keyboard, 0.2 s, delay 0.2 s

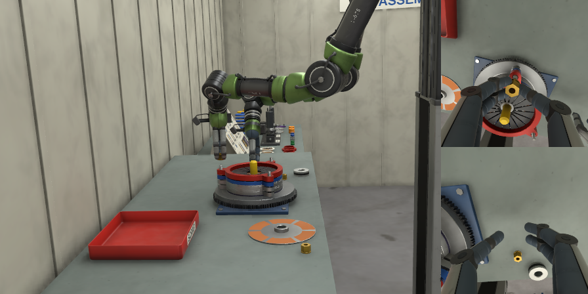R 100 442 1854, 0 100 0, 13 0 99, 34, tips 0 -26 146, 12 25 146, -12 26 146. L -22 362 1628, -1 100 -7, -1 7 100, 10, tips 0 13 143, 12 -13 145, -12 -15 146. Base. Camera 519, -1 20 98, 100 6 0

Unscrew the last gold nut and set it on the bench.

R> x1 L> d2 r17 s17 x10
